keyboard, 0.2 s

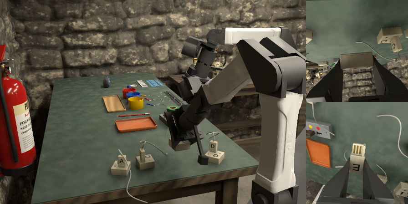R 178 360 1148, -33 94 10, 34 22 -92, 25. L 81 443 898, -29 68 67, -93 -4 -36, 54. Camera 1357, -1 31 95, 100 3 0

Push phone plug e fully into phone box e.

R> d8 r24 s21 k1 q4 j9 x5 L> d3 r27 s5 k1 e8 j3 x5
